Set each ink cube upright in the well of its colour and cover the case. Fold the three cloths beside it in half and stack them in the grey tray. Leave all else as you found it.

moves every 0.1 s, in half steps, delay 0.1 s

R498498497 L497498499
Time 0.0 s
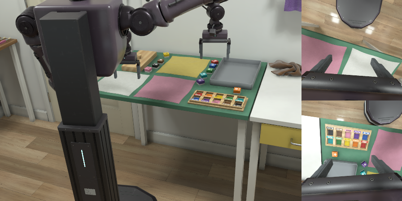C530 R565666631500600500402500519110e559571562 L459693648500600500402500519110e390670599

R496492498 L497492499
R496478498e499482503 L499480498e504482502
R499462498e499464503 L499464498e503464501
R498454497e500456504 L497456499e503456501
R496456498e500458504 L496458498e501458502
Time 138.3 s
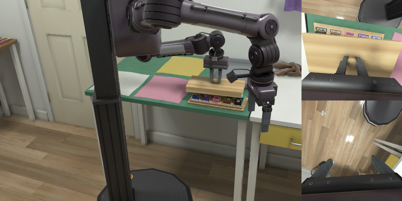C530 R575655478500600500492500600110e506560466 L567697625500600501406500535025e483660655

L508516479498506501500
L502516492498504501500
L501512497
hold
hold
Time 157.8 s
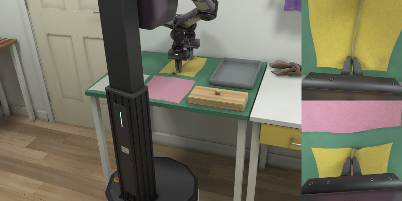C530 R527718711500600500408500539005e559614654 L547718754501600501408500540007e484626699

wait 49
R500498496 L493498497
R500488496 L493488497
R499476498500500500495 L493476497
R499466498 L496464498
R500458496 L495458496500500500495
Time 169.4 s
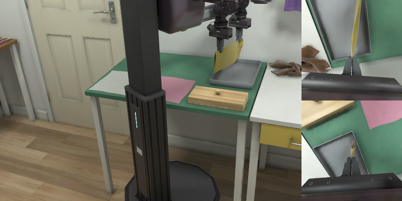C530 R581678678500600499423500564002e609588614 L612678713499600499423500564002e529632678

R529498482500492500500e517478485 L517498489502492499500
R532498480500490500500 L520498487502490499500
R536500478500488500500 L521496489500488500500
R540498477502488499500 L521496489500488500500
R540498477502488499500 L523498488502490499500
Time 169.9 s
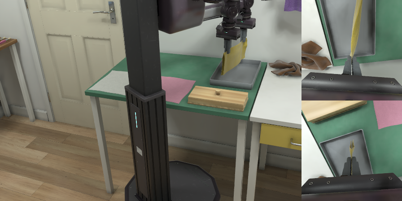C530 R591678673500600500417500556002e614584608 L618678711499600500417500556002e533629678

R538498478500488500500 L521500489501490497500
R538498478500488500500 L521498489499488498500
R537498477499490498500 L520498487500488500500
R537500477499490498500 L521496489500488500500
R538500478500488500500 L521498489500488500500
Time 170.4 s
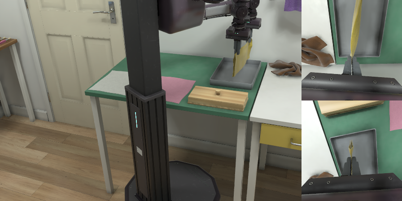C530 R602678667500600500412500547002e619582601 L625678708500600500411500547002e539624678

R537498479500488500500 L521498489502488499500
R530498481502490499500e509488485 L517498489502490499500
R525498484502492499500 L512498493499492498500
R514498491500494500500 L507496496
R503498498
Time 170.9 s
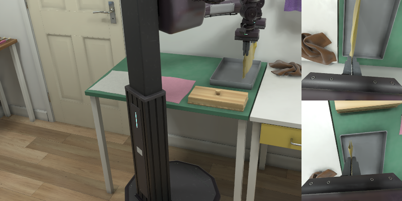C530 R610678663500600500408500539002e621580596 L630678706500600500408500539002e543620677

R497498499
hold
hold
hold
hold
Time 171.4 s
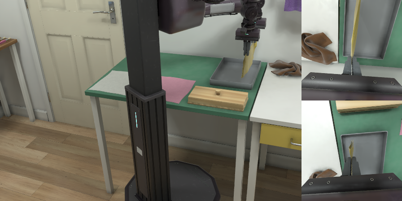C530 R610678663500600500408500539002e621580596 L630678706501600500408501539002e543620677

R496500500 L496498500
hold
hold
hold
hold
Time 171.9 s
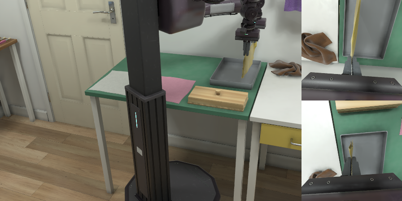C530 R610678663500600500408500539002e621580596 L630678706500600500408501539002e543620677

hold
hold
hold
hold
hold
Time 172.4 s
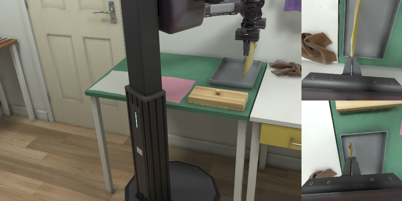C530 R610678663500600500408500539002e621580596 L630678706500600500408501539002e543620677

hold
hold
hold
hold
hold
hold
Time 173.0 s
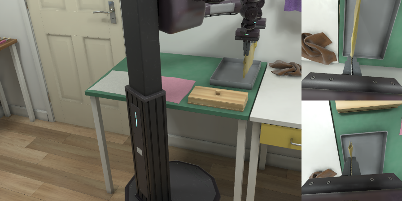C530 R610678663500600500408500539002e621580596 L630678706500600500408501539002e543620677

hold
hold
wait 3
Le505490511
hold
hold
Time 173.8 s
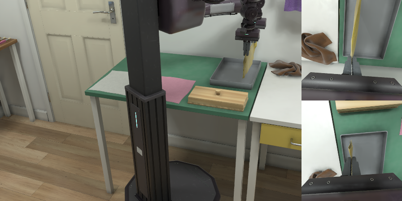C530 R610678663500600500408500539002e621580596 L630678706500600500408500539002e542620678

R499504498498500497500 L497504499499498498500e504492510
R502512496497500492500 L500512496499498494500e501496509
R504518495496500490500 L501518497496500490500e498502504
R504520495496500490500 L502520496496500490500
R503522493496500490500 L501522494496500490500
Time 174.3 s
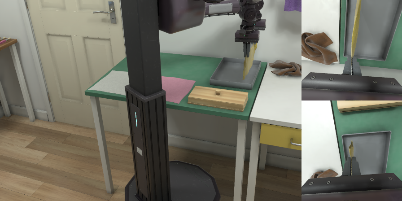C530 R611681663504600498408505539002e620581598 L630681706504600498408504539002e541621679

R506522494495500489500 L501522494495500489500
R502522496495500489500 L501522497495500489500
R499522498495500489500 L499520498496500490500
R494520499495500489500 L494518499496500490500
R488520500494500490500 L488520500495500489500
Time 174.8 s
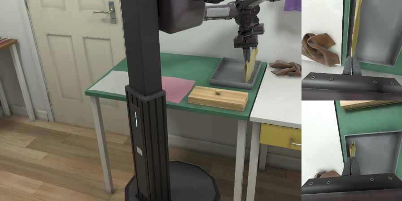C530 R612688662515599494409516539002e616585604 L631688705514599494409515538002e538625677

R486518504496500490500 L484518505495500489500
R484518505496500490500 L483518506496500490500
R483518506497500492500 L482518504497500492500
R480518506497500495500 L480516506497500495500
R480516506 L478516507
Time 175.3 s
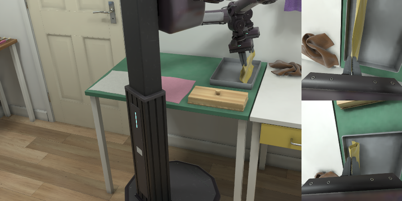C530 R609693663523597490411525538002e612588610 L628693706522597491411524538002e533630675

R480516506 L479518508
R480518506 L478518507
R479518508 L478516507
R478518507 L478516507
R478518507 L478516507
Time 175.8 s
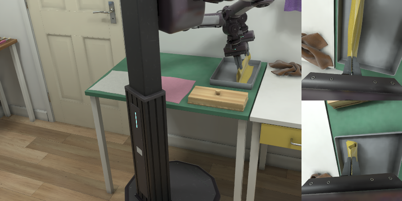C530 R604699665523597489411526538002e607592614 L623698709523597490411525538002e529632675

R478516507 L478516507
R480516506 L478518507
R480516506 L478518507
R480518506 L478516507
R478518507 L478516507
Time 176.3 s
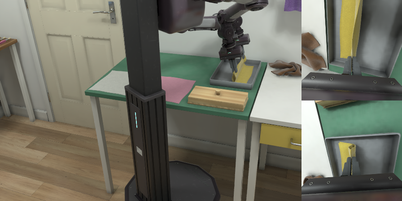C530 R597704668523597489411526538002e602597618 L616704711523597490411525538002e525635675

R479516508 L478516507
R478516507 L478516507
R480518506e477508517 L478516507
R478518507 L478516507
R478516507 L481516507
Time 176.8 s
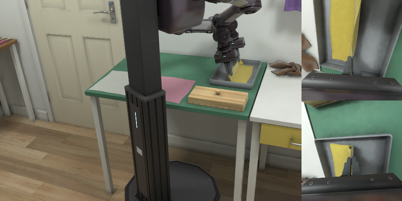C530 R592710670524597489411526538002e596600622 L611709713523597490411525538002e521637675

R478516507 L480516506
R481516507 L478516507
R483514503e479522501 L482514504
R487510501e485522498 L488510503
R493504500 L493504500
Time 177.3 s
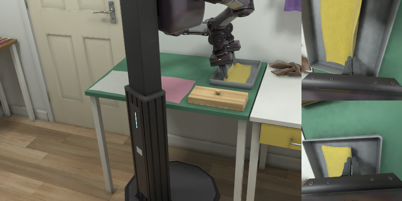C530 R587714673523597489411526538002e591604623 L606714716523597490411525538002e519638675

R497500499
hold
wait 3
R501498497
R502498496
hold
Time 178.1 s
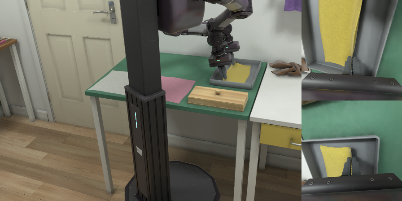C530 R586715673524597489411526538002e590605623 L605714716523597490411525538002e519638675

R500498496
hold
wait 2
R499498498500500500518 L499498498502500499518
hold
hold
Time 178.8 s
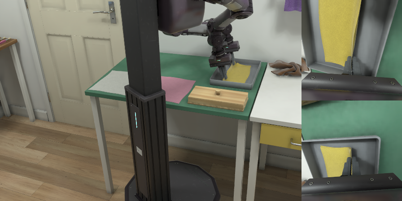C530 R586715673523597489411526538002e590605623 L605714716523597490411525538002e518639675

hold
hold
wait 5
L500498496
L501498494
hold
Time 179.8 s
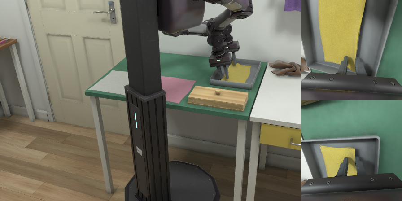C530 R586715673523597489411526538020e590605623 L605714716523597490411525538020e518639675

hold
L499498498
hold
R494494499502500499500 L492494503
R487490501 L484488505
R482484504 L480484506
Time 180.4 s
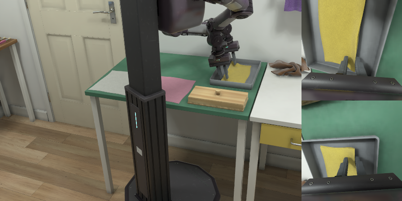C530 R586714673524597490411526538020e590605623 L604714716523597490411525538020e518639675

R478480507501498502500 L478480507501500502500
R480476506503498505500 L478476507501500506500
R484474505504500507500 L481472507503500508500
R486472504504500510500 L484470505504500510500
R485472502505500511500 L488472503505500511500
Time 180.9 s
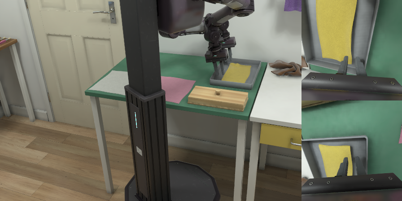C530 R580708675519598492410520538020e593602623 L599707719518598492410520538020e515640673

R490474499505500511500 L491474501505500511500
R494474499505500511540 L493474500505500511540
R496476498505500511500 L494474499505500511500
R497474499505500511500 L497474499505500511500
R494474499505500511500 L497474499505500511500
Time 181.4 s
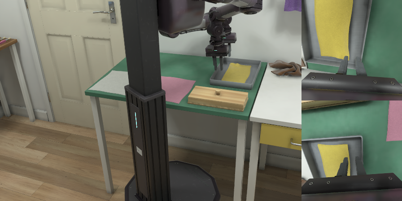C530 R578701676509599496408510539020e599600619 L597701719509600496408509539021e515640675

R494476499505500511500 L496474498506500510500
R497480499504500510500 L497478499505500508500
R497482499504500507500 L497484499503500508500
R499490498503500505500
L498496497
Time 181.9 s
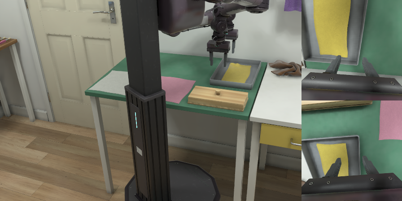C530 R578696676500600500408500539060e605598614 L597696720500600500408500539060e517639677

L498498497
hold
hold
hold
B498500500
B491502500
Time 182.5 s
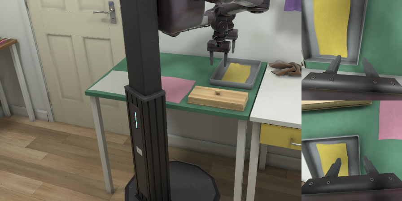C530 R578696676500600500408500539060e605598614 L596696720500600500408500539060e517639677

B481504500
B471506500
B461508500
B452509500
B445510500
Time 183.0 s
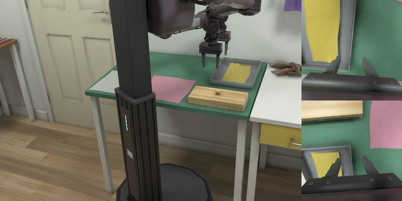C530 R561696669500600500408500539060e589598606 L580696713500600500408500539060e500639669

B441512500
B438513500
B436513500
B436512500
B437512500
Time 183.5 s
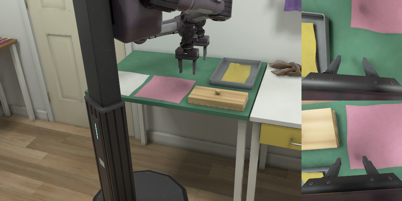C530 R529696655500600500408500539060e556598593 L547696699500600500408500539060e468639656

B440512500
B445511500
B452510500
B460508500
B469506500
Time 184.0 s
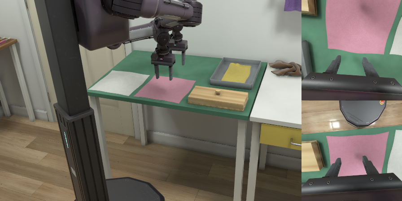C530 R501696643500600500408500539060e529598581 L520696687500600500408500539060e441638645

B478504500
B489502500
hold
hold
hold
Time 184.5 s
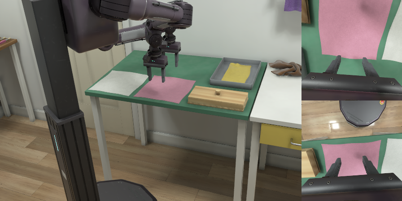C530 R496696641500600500408500539060e523598579 L515696685500600500408500539060e436638642

hold
hold
hold
hold
hold
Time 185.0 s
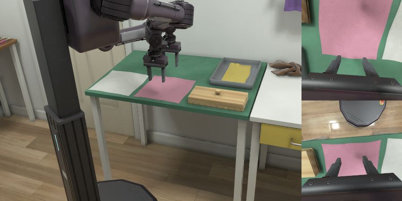C530 R496696641500600500408500539060e524598579 L515696684500600500408500539060e435639642

hold
hold
R499506498 L499506498
R499516498 L501516497
R501526497 L502524496
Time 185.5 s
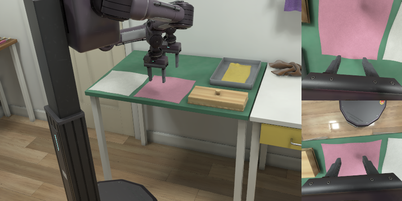C530 R496698641500600500408500539060e523599579 L515698684500600500408500539060e436638642

R502532499 L503530498
R502540499 L504540500
R503546501 L504546500
R501542502 L503542498502502499500
R502532499 L503532498
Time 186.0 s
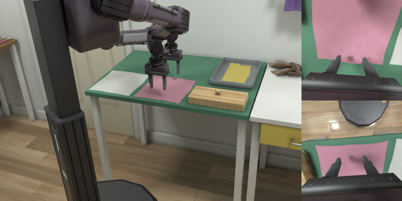C530 R497709642500600500408500539060e519604580 L517709685500600500408500539060e437637645

R501516497 L503516498
L501502497
R499498498
hold
hold
hold
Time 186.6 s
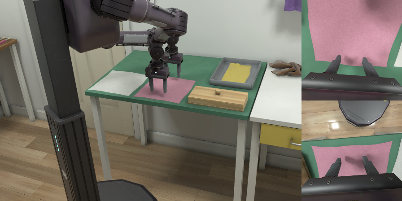C530 R497711642500600500408500539060e518605580 L517711685500600500408500539060e438637646

R501508497 L498508497
R501516497 L498516497
R498520497 L499520498
R500520496500502500500 L500518500
R501522497 L499518498
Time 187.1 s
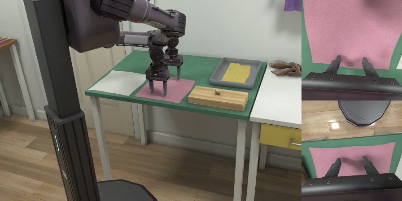C530 R497715642500600500408500539060e516607581 L517715685500600500408500539060e438636646

R499520498 L499518498
R498510497 L498510497
R500504496500500500500 L498502497
hold
hold
R499504498500500500496 L498502497498500501496
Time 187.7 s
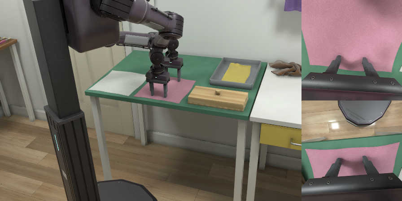C530 R498718642500600500408500540060e514609581 L517718685500600500408500539060e439635647

hold
hold
hold
hold
hold
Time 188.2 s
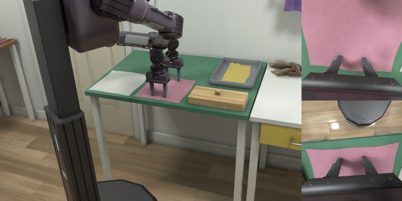C530 R497718642500600500408500539057e514609581 L517718685500600500408500539057e440635647

R500504496500500500495 L498502497500500500495
hold
hold
hold
R500504496500500500495 L498502497500500500495
hold
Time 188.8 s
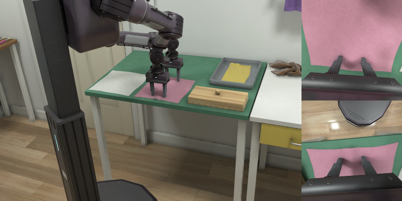C530 R497718642500600500408500539050e514609581 L517718685500600500408500539049e440635647

hold
hold
R501504497500500500494 L498502497500500500496
hold
L498502497500500500497
hold
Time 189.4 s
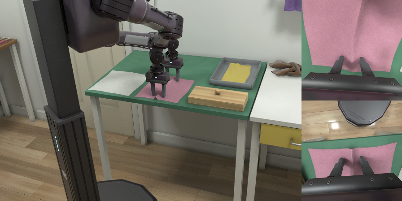C530 R497718642500600500408500539045e514609581 L517718685500600500408500539043e440635647

R500504496500500500495 L498502497500500500497
hold
hold
hold
R501504494500500500495 L498502497498500501495
hold
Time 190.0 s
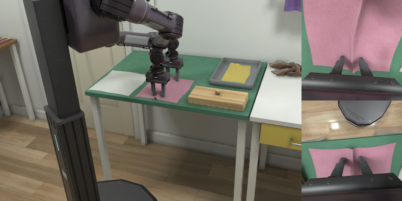C530 R497718642500600500408500539037e514609581 L517718685500600500408500539037e440635647

hold
hold
R501504497500500500495 L496502498500500500496
hold
L498502497500500500497
hold
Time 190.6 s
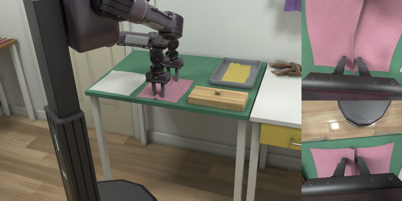C530 R497718642500600500408500539033e514609581 L517718685500600500408500539031e440635647

R500504496500500500495 L498502497500500500497
hold
hold
hold
R501504497500500500495 L498502497500500500495
hold
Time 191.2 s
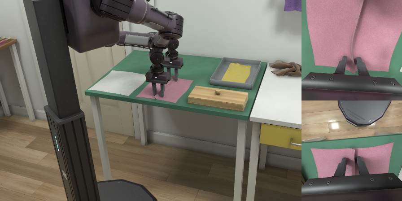C530 R497718642500600500408500539029e514609581 L517718685500600500408500539029e440635647

hold
hold
R500504496500502500494 L498502497500500500496
hold
hold
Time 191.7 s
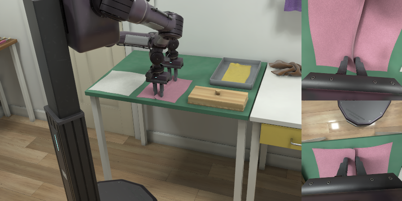C530 R497718642500600500408500540021e514609581 L517718685500600500408500539021e440635647

hold
R500504496500500500495 L498502497500500500495
hold
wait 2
R500504496500500500495 L496502498500500500495
hold
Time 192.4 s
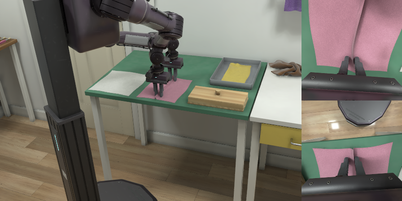C530 R498718642500600500408500540014e514609581 L517718685500600500408500539012e440635647

hold
hold
R498504497498500501493 L496502498498500501494
R498504497498500501493 L496502498498500501494
R498506497500500500495
R498504497500500500495
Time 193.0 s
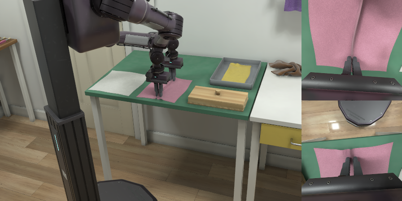C530 R498718642500600499408501540009e513609581 L517718685500600500408500539004e440635647

R498504497501500502495
hold
R498506497
hold
hold
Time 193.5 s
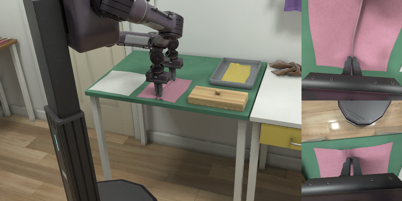C530 R498718642500600500408500540007e514609581 L517718685500600500408500539004e440635647

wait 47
R500498496e500494504 L498494497
R500488496 L498484497
R500478496 L501472497500500500495
R497468495 L500464496
R498460497 L498458497
